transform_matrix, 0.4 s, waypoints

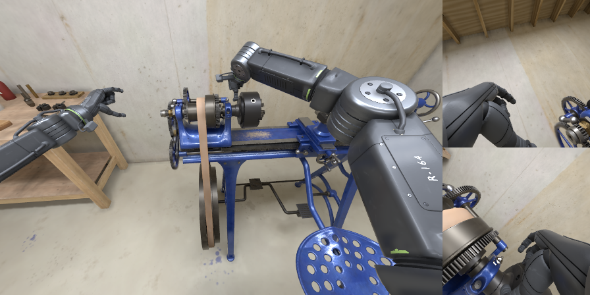R 738 -99 221, 21 -3 -98, 97 8 21, 39, tips 13 4 96, 13 75 97, 5 37 63, -8 34 56, -18 32 50. L 678 299 231, 69 -49 -54, -61 0 -79, 48, tips 12 2 104, 13 -81 105, 5 -37 62, -9 -34 56, -18 -33 50. Camera 139 -4 491, 73 -6 -68, -8 -100 0
right matrix: -0.076 0.974 0.212 0.738 0.996 0.084 -0.033 -0.099 -0.050 0.208 -0.977 0.221; gripper: 0.039; thumb: 0.013 0.004 0.096; index: 0.013 0.075 0.097; middle: 0.005 0.037 0.063; ring: -0.008 0.034 0.056; little: -0.018 0.032 0.050
left matrix: -0.385 -0.614 0.689 0.678 -0.873 0.000 -0.488 0.299 0.300 -0.789 -0.536 0.231; gripper: 0.048; thumb: 0.012 0.002 0.104; index: 0.013 -0.081 0.105; middle: 0.005 -0.037 0.062; ring: -0.009 -0.034 0.056; little: -0.018 -0.033 0.050

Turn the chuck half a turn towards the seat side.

right matrix: -0.072 0.984 0.165 0.709 0.986 0.045 0.162 -0.180 0.152 0.174 -0.973 0.248; index: 0.013 0.074 0.097; little: -0.018 0.033 0.050
left matrix: -0.385 -0.614 0.689 0.678 -0.873 0.001 -0.487 0.298 0.298 -0.789 -0.537 0.232; thumb: 0.012 0.001 0.104
